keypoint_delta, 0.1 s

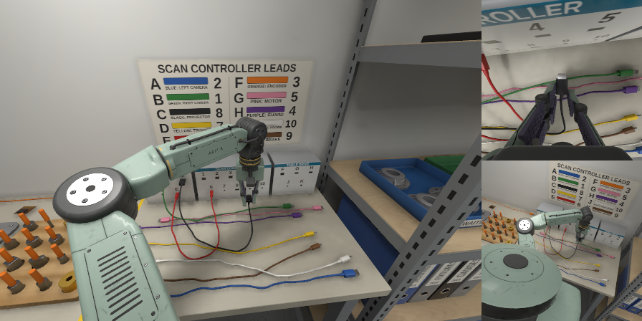R 28 431 496, 1 100 3, 100 -1 -1, 19. Base. Camera 490, 0 49 87, 100 0 0

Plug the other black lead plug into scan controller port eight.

R474503516516501498478501503
